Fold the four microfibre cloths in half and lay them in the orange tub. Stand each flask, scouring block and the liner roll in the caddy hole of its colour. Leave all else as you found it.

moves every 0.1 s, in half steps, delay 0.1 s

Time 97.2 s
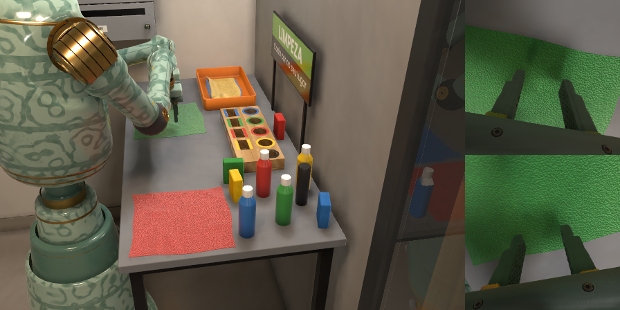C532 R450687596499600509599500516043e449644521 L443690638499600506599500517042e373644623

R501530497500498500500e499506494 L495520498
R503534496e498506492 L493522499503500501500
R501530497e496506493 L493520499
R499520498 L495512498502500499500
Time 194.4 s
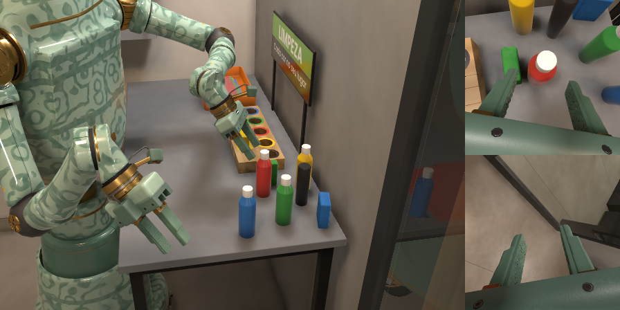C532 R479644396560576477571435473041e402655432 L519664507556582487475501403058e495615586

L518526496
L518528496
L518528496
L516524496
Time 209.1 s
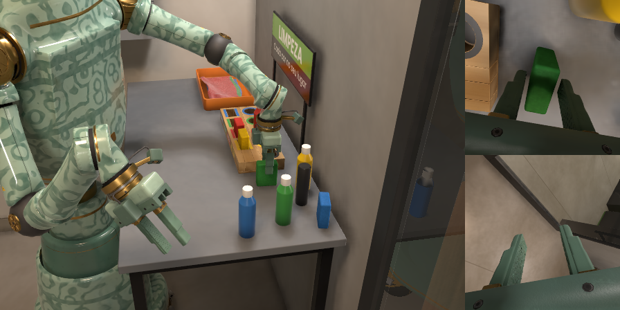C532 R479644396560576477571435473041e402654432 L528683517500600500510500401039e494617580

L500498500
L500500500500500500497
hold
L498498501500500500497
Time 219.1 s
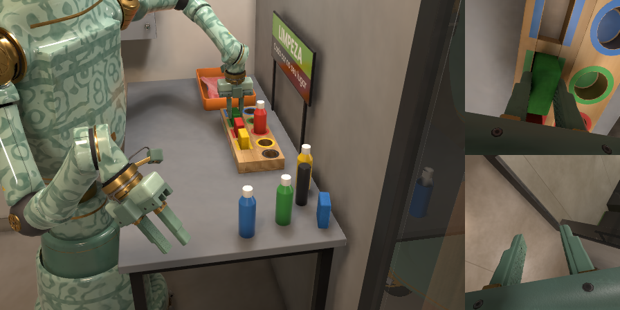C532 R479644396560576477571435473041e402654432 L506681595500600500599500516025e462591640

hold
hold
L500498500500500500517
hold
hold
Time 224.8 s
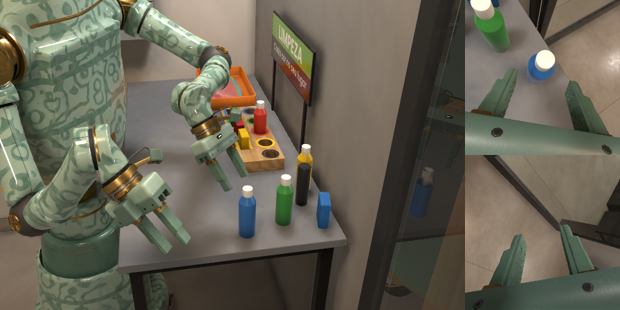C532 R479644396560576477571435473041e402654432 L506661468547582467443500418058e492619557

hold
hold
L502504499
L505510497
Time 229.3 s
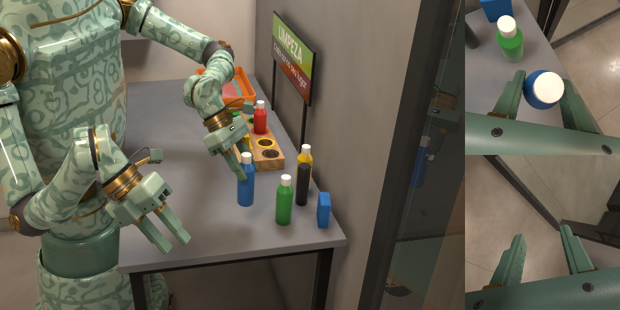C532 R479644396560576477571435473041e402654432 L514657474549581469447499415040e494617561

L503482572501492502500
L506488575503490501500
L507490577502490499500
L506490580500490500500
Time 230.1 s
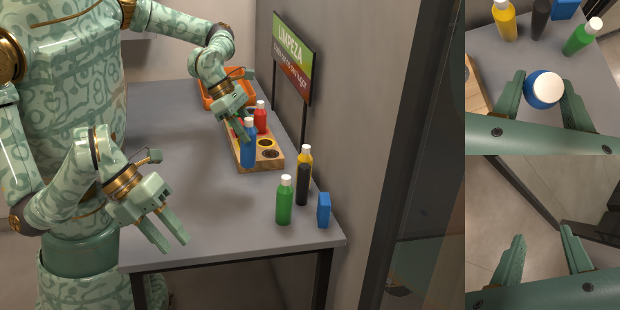C532 R479644396560576477571435473041e402654432 L516652508552581475458499409040e494612591

L505496582500490500500
L503496581502490499500
L503496581502490499500
L499498579500492500500
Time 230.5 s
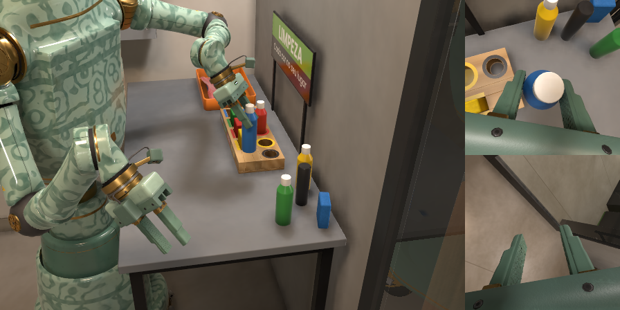C532 R479644396560576477571435473041e402654432 L517651526554582480465500406040e489609608

L494498579500494500500
L494496577500494500500
L492498578500492500500
L490498579500492500500
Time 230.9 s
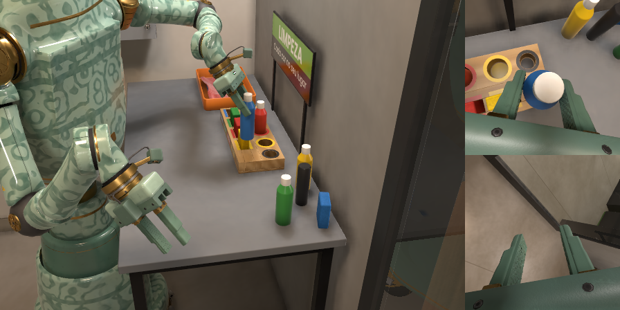C532 R479644396560576477571435473041e402654432 L516650543555582482470499405040e480603623

L490498579500492500500
L490498579502494499500
L490498579503494501500
L492498578500492500500
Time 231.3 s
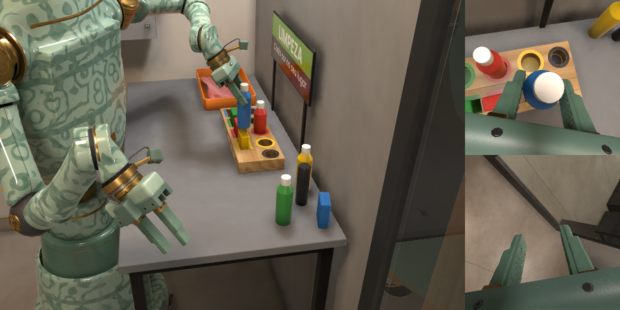C532 R479644396560576477571435473041e402654432 L514650561556582485475499403040e467594637

L494500577500492500500
L494500579500490500500
L495498580500488500500
L499498583500486500500
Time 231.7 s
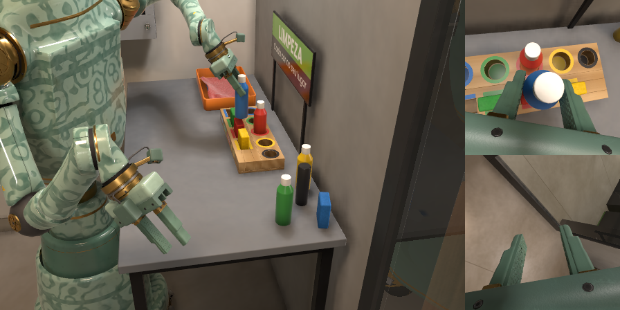C532 R479644396560576477571435473041e402654432 L513650576557582488481499402040e453583645

L501500582502486499500
L504500581502486499500
L509498581501484502500
L514500578501480502500
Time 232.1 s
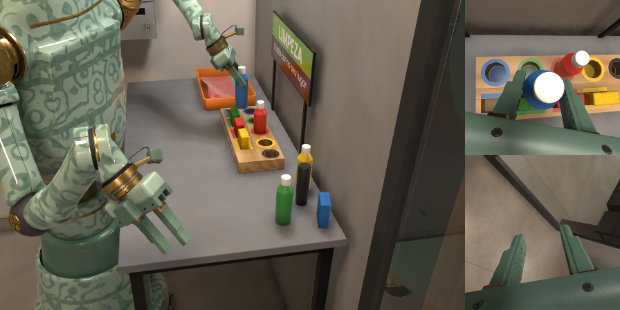C532 R479644396560576477571435473041e402654432 L514650596558582496493499400040e442573648

L520504577500476500500e483494502
L528512573500472500500e498508501
L531522567500472500500e512514501
L523532542502482499500
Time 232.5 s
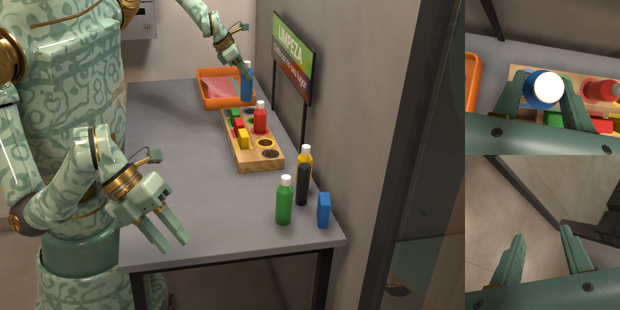C532 R479644396560576477571435473041e402655432 L519653613557582506512499401040e438570648

L509540518502492499500
L501540506
L500532500
L499518498
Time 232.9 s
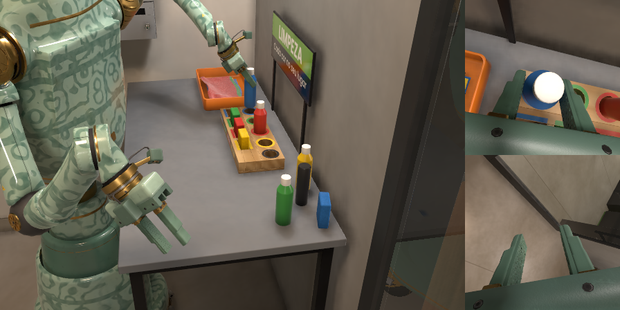C532 R479644396560576477571435473041e402654433 L521661617556582510518500402040e443574648

hold
hold
hold
L499500498
L500502496
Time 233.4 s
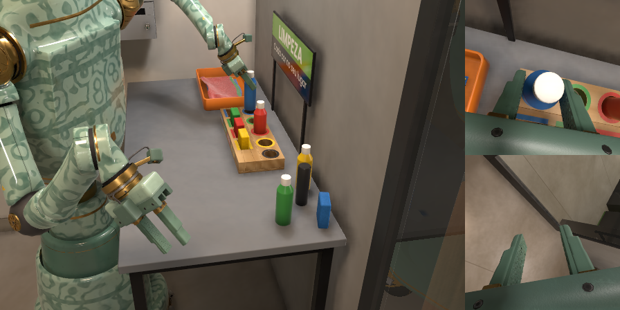C532 R479644396560576477571435473041e402654433 L522663617556582510518500402040e444576648

L499506494
L499508494
L498508496
L497510499
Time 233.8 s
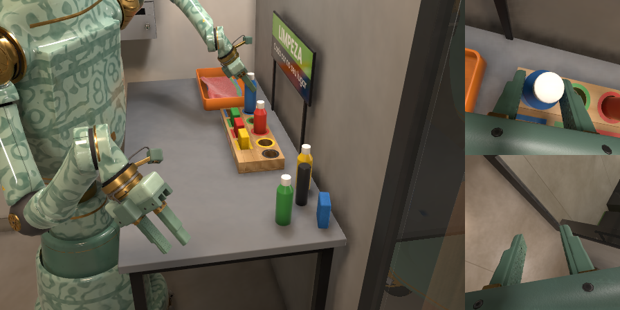C532 R479644396560576477571435473041e402654433 L522665616557582510518500402040e445577647

L498510501
L500510500
L500510500
L500508500
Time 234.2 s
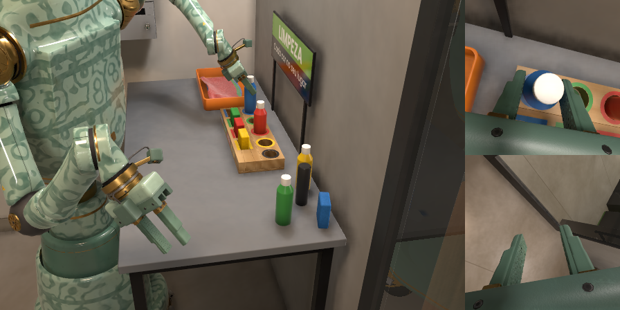C532 R479644396560576477571435473041e402654433 L522667616556582510518500402040e446578647

L497508499
L497510499
L500510500
L500510500
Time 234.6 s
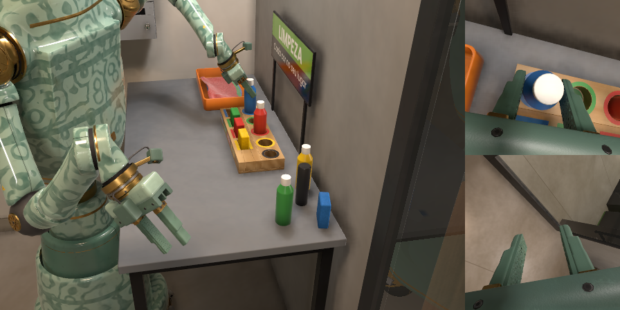C532 R479644396560576477571435473041e402654433 L521670616557582510518500402040e447579647

L500508500
L500508500
L499510498
L497510499
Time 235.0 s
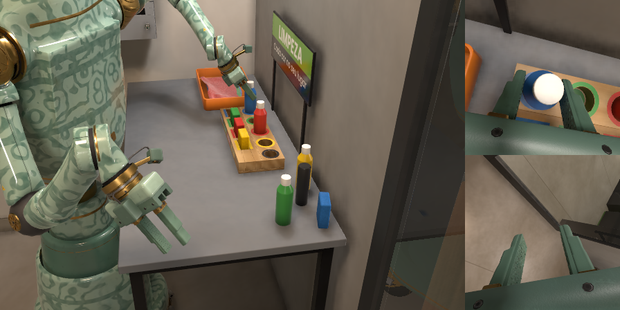C532 R479644396560576477571435473041e402654433 L522672616557582510518500402040e449580647

L498510501
L498498501
hold
hold
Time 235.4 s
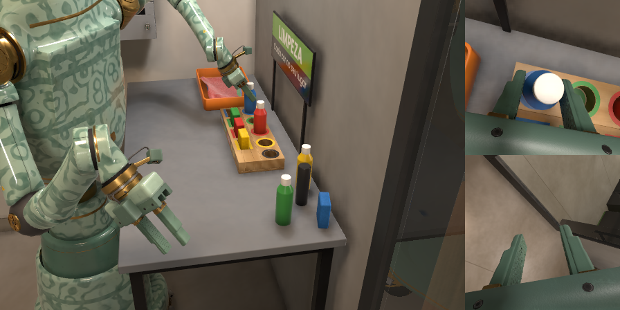C532 R479644396560576477571435473041e402654433 L522673616557582510518500402040e449581646

hold
hold
hold
L500500500500500500515
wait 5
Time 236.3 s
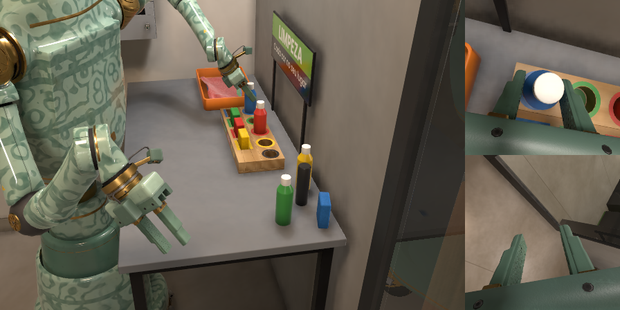C532 R479644396560576477571435473041e402654433 L522673616556582510518500402040e449581646

hold
hold
L498498501
hold
hold
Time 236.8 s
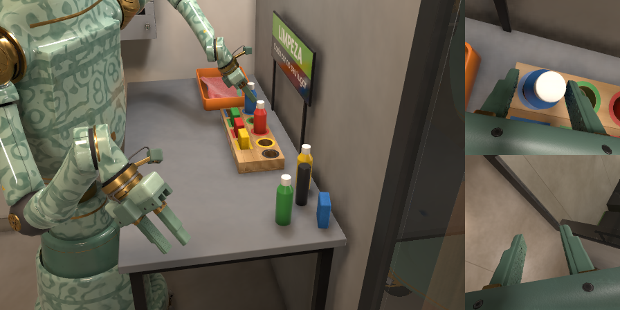C532 R479644396560576477571435473041e402654433 L522673616556582510518500402055e449581646

L492490497
L485478496
L475462495
L466450495
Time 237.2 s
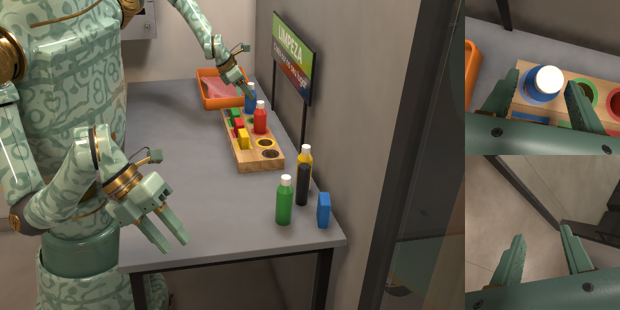C532 R479644396560576477571435473041e402654433 L519670615556582510518500402055e448579647

L459438494
L455432491
L465446484500506500500
L479470472500512500500
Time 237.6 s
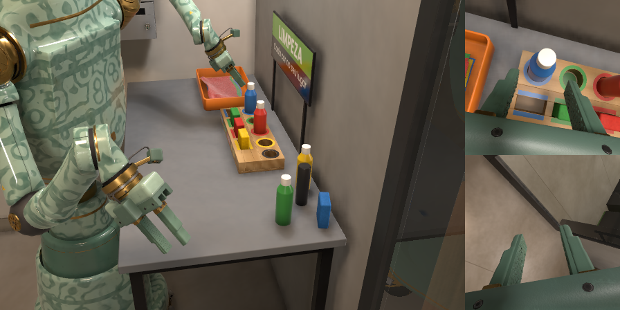C532 R479644396560576477571435473041e402654433 L510656614557582510518500402055e438569648

L495486449498516501500
L507490425500518500503e528524502
L515492403500520500500e550546497
L519494394500520500500e561556497
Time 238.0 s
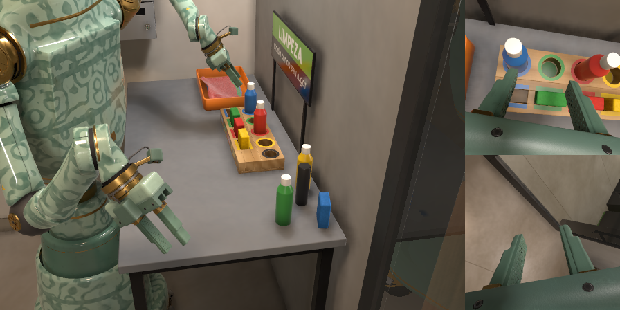C532 R479644396560576477571435473041e402654433 L509653603557582504507500400058e439569648

L517496400500520500500
L515498403499518498500
L509498411499516498500
L506498414500514500500
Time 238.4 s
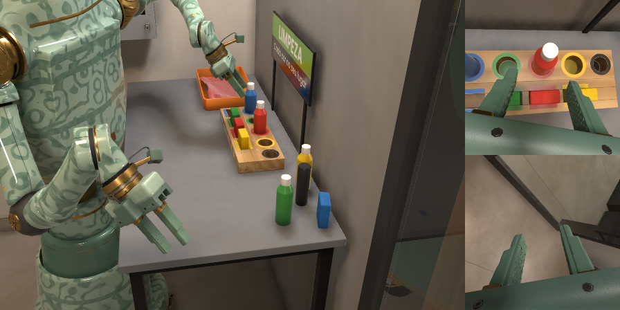C532 R479644396560576477571435473041e402654433 L513652581557582495492500400058e453582645

L507500416500512500500
L507500416500512500500
L507498416498512501500
L506498414498512501500
